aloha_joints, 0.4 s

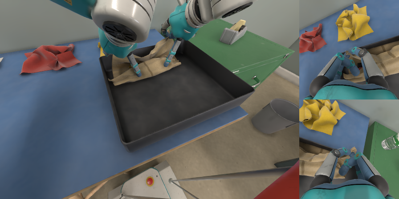R joints 52 65 -79 127 8 -70 -151, 482 -265 90, 78 -1 -62, -26 -91 -32, 0, tips 0 -3 121, -17 0 79, 0 10 124, -99 0 106. L joints 92 0 -104 84 -143 79 54, 480 -88 86, 79 -2 -62, 22 -92 31, 0, tips 0 7 123, -17 0 79, 0 -6 121, -99 0 106. Torso joints 466. Base. Head -26 52. Camera 145 -33 253, 56 -27 -78, -44 -90 0
[1.611, 0.006, -1.817, 1.464, -2.491, 1.374, 0.943, 0.00, 0.000, 0.007, 0.123, -0.017, 0.000, 0.079, 0.000, -0.006, 0.121, -0.099, 0.000, 0.106, 0.906, 1.129, -1.379, 2.210, 0.141, -1.214, -2.633, 0.00, 0.000, -0.003, 0.121, -0.017, 0.000, 0.079, 0.000, 0.010, 0.124, -0.099, 0.000, 0.106, 0.466, 0.000, 0.000, 0.000, -0.450, 0.901]

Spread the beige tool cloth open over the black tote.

[1.614, 0.010, -1.815, 1.463, -2.489, 1.371, 0.940, 0.00, 0.000, 0.003, 0.120, -0.017, 0.000, 0.080, 0.000, 0.003, 0.115, -0.098, 0.000, 0.106, 0.911, 1.127, -1.378, 2.206, 0.145, -1.214, -2.636, 0.00, 0.000, -0.001, 0.119, -0.017, 0.000, 0.079, 0.000, 0.004, 0.121, -0.098, 0.000, 0.106, 0.466, 0.000, 0.000, 0.000, -0.450, 0.901]
